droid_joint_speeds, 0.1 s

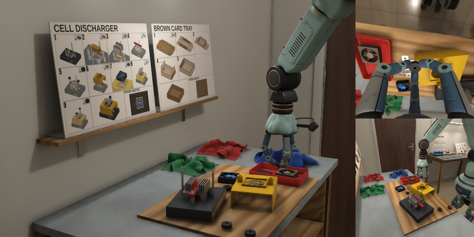R joints 24 18 116 6 39 -96, 375 -174 111, 0 0 -100, 39 92 0, 20, tips 0 -17 145, 16 9 145, -16 9 146. Torso joints 262. Base. Camera -24 1043 495, 52 -83 -20, -85 -53 -1

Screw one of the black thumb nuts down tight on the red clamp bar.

[-0.45, 0.15, -0.40, -0.10, 0.24, -0.11, 0.96, 0.000, 0.000, 0.000, 0.000, 0.000, 0.000, 0.000, 0.000, 0.000, 0.000, 0.000, 0.000, 0.00]
